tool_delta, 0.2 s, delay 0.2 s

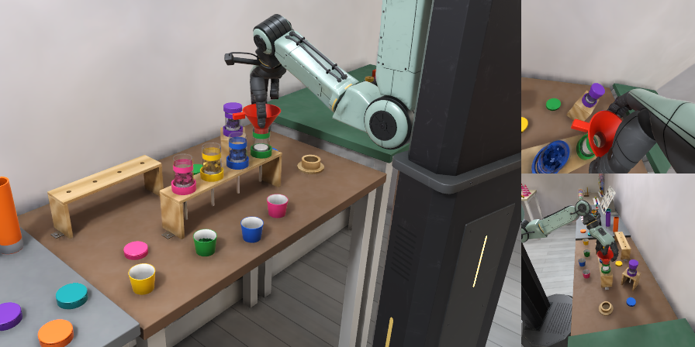R 8 509 1305, 1 100 0, -5 0 100, 90, tips 19 2 149, 31 113 150, 8 109 150, -13 52 67. Camera 733, 1 47 89, 100 -2 0

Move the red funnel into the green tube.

R500503490500500500522t500488500i500511500m500513500r500497508
